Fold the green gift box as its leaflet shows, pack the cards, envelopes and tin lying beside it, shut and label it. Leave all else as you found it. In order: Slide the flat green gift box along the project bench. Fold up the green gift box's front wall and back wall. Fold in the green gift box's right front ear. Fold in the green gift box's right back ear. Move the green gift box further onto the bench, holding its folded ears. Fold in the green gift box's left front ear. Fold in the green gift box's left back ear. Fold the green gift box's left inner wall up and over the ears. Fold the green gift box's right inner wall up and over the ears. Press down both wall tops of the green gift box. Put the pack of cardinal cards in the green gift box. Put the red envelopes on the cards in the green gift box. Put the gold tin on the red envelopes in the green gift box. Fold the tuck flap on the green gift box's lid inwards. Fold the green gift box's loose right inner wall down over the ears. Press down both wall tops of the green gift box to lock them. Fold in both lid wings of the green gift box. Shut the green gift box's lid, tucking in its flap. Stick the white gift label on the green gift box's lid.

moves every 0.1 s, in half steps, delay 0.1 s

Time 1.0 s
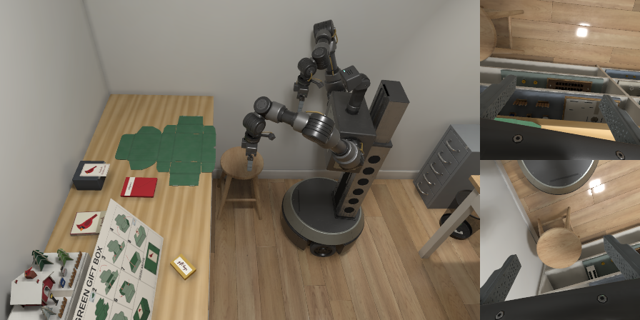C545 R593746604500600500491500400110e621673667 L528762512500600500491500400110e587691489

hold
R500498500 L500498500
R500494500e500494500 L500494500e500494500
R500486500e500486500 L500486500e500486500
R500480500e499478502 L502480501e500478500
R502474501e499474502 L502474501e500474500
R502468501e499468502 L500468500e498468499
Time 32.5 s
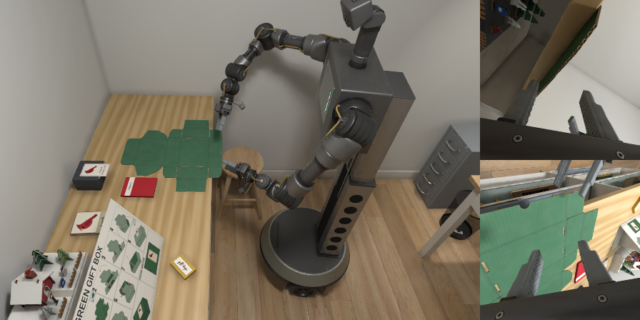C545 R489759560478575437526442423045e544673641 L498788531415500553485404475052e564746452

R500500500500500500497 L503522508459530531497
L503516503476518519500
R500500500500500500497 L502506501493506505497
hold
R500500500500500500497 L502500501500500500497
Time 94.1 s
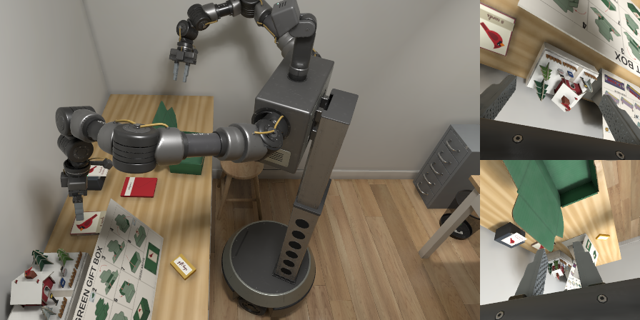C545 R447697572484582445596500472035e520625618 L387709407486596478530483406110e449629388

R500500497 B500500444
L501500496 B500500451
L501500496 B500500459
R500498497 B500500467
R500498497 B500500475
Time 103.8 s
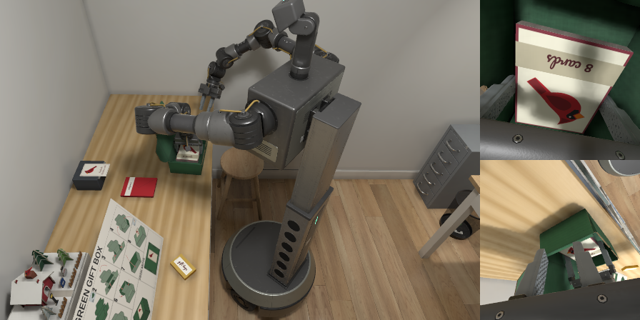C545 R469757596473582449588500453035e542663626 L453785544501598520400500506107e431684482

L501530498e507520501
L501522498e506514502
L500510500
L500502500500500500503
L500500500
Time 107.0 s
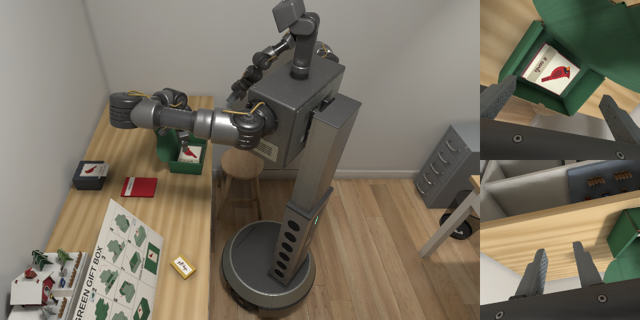C545 R503757617442582502497500400035e590666642 L447744522489592538479460589110e421655450

R563500537500556500500 L478484443506576529500e501504384
R538500523501534498500 L488490465503548518500
R513502509501512498500
R500504503500502500500 L500502503500502500500
hold
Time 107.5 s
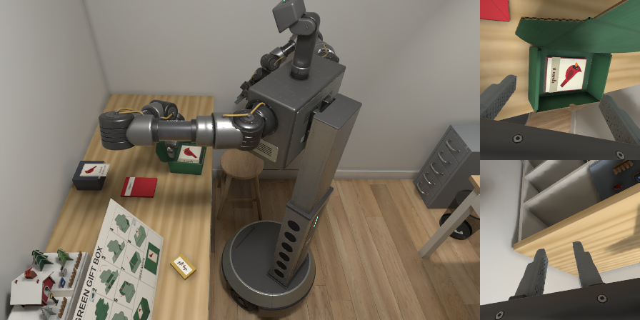C545 R512757622445582517470500405035e596666642 L444742514491589544518458589110e421656434

R500500500
B500500501
B500500509
B500500525
R497500500 L498500499 B500500543
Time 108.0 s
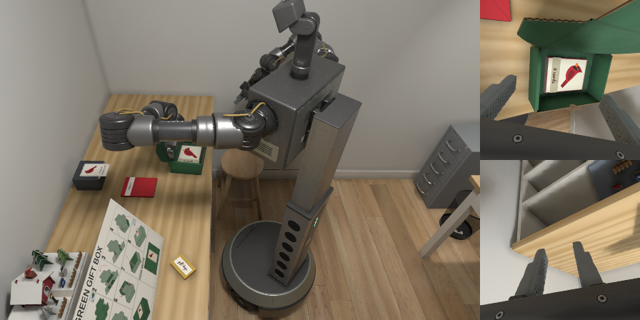C545 R508757620444582516473500404035e591666643 L443742511490589544515458589110e423656429

R494500498 B499500556
B499500563
L500500494 B499500566
R501498498 B500500563
B500500555
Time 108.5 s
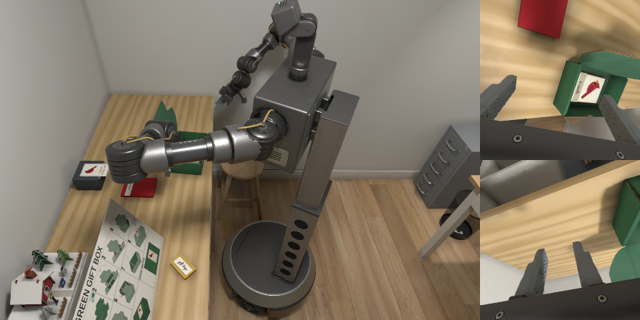C545 R478757602442582503496500400035e554666643 L441742480480589541494457590110e440656397

B500500542
L500500503 B500500526
R503500503
R505500504 L500498506
hold
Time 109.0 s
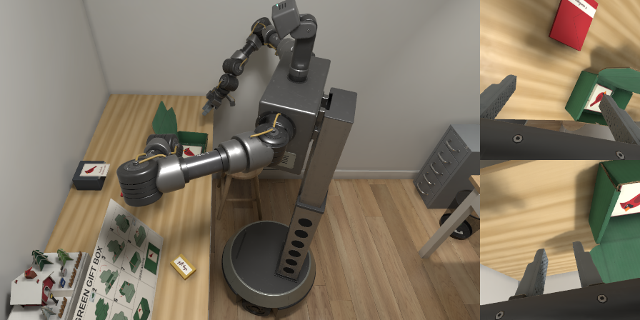C545 R468757594442582498505500400035e541666641 L442742469477589539486457589110e448656386

hold
hold
hold
L474514512498530511500
L448528526496558523500
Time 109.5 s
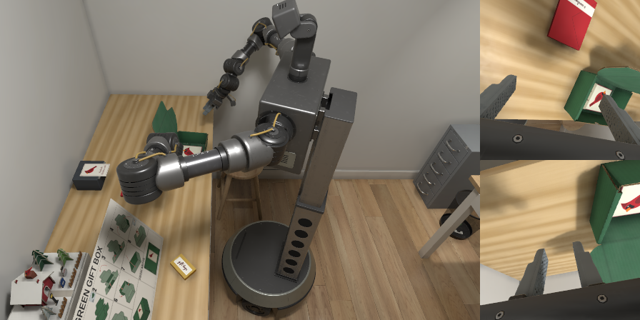C545 R469757594442582498504500400035e541666641 L441742470477589539489457590110e448656387

L437534530496570529500
L435534528496570529500e495522509
L435534528496572529500e490516520
L438532531498572530500e488518529
L440532529499570528500e484514539
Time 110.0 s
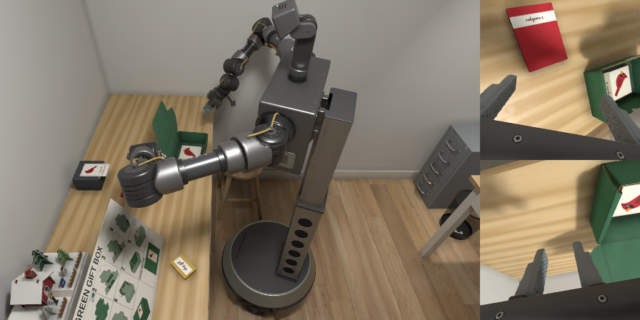C545 R469757594442582498504500400035e541666641 L423752479484585550561469573110e446664391

L438534528496570529500e483510546
L439534527496570529500e480510559
L439534527496570529500
L439534527496570529500
L445532523497564527500
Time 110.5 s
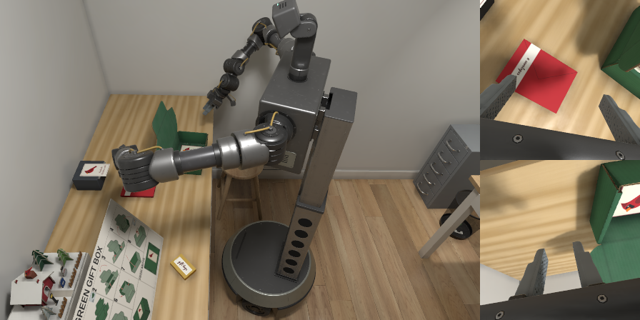C545 R469757594442582498504500400035e541666641 L408761486496584553596489525110e441666403

L466518515498540517500
L488506505499512507500
hold
L503498497
L500502503
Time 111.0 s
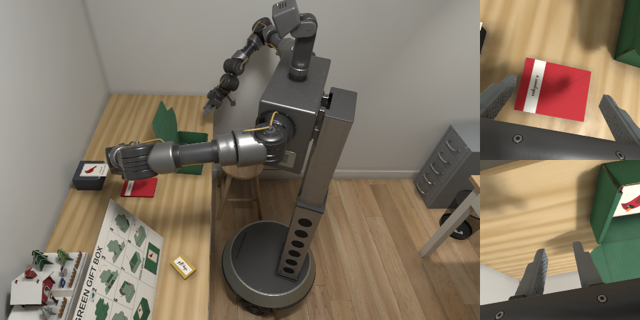C545 R469757594442582498504500400035e541666641 L402764488500585553600500501110e439668414

L498518530
L498536557
L497544570
L497546570
L498550565
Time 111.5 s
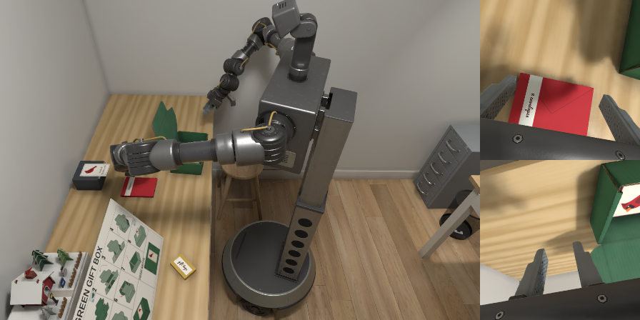C545 R469757594442582498504500400035e541666641 L401773502500585553600499501110e439677429

L499554555
L501566535500498503500
L499572513
L500550497
L498520490500498500500
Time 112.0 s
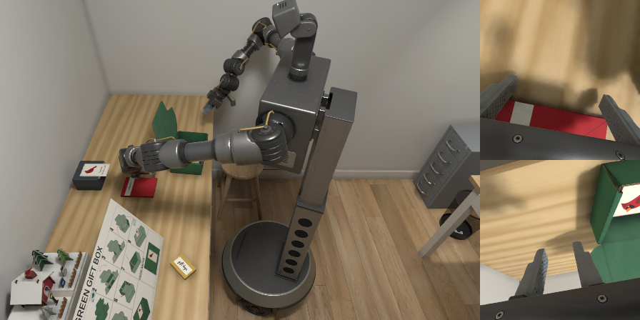C545 R469757594442582498504500400035e541666641 L401789510499585553600500502110e444691442

L495504482497490500500
L491502474497480500500
L482500469494468500500
L478500467493460499500
L481500467493454499500
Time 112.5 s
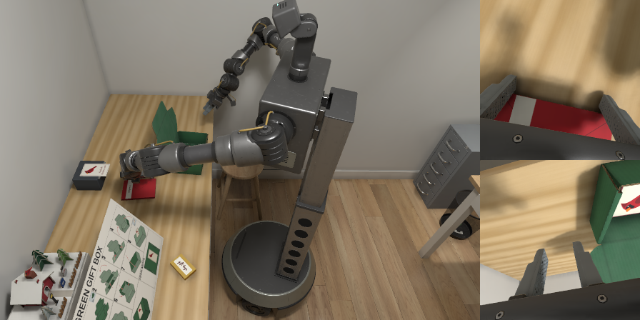C545 R469757594442582498504500400035e541666641 L398790504490586549598500520110e444691438

L484500467494454498500
L486500464493454496500
L488502463493454496500
L492502461494454495500
L496502462494454495500
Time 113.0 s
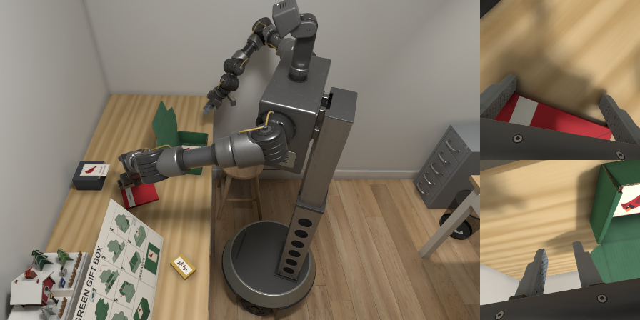C545 R469757594442582498504500400035e541666641 L394790495473590535581501559110e443690431

L499502462494456495500
L502500462494456495500
L506500463495454493500
L509500465495454493500
L512502465497454492500e500502500
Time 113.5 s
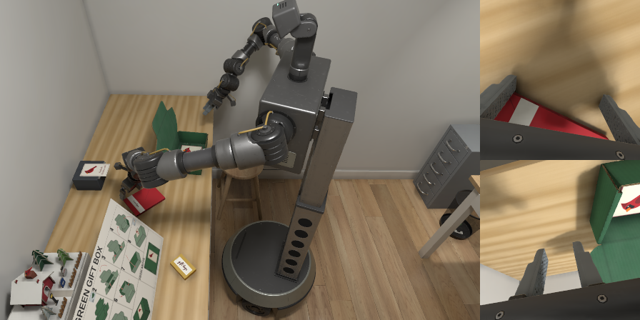C545 R469757594442582498504500400035e541666641 L395790484467593516545501589110e443691427

L515502465498454493500e500500497
L519502466498454493500
L522500469499454492500
L524500470499454492500
L525502471499454492500
